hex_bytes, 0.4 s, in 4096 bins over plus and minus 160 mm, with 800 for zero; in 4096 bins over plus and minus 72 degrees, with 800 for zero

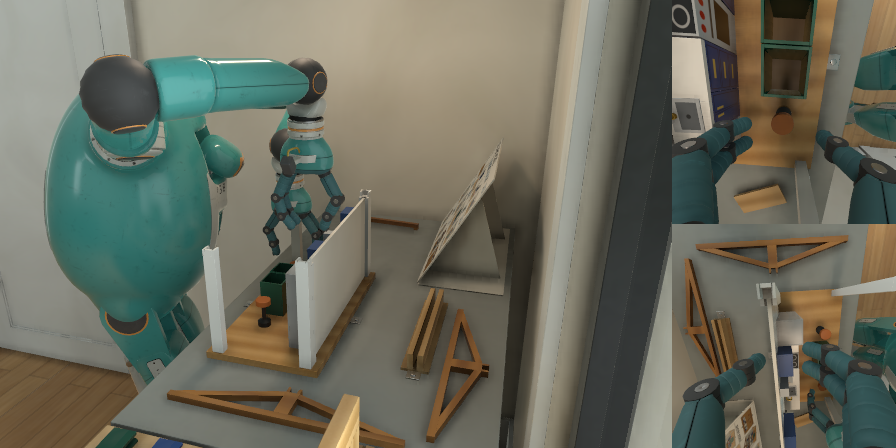R -51 341 922, 0 100 0, -95 0 31, 40, tips 0 -29 145, 12 28 146, -12 28 146. L -97 499 1159, 3 100 -2, -95 3 30, 70, tips 0 44 145, 12 -43 146, -12 -43 147. Base. Camera 584, 0 35 94, 100 1 0

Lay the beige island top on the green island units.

800800800800800800AF080080080080080080080080080059175E62F7FA7D950E718800800800800800800800800800800800800
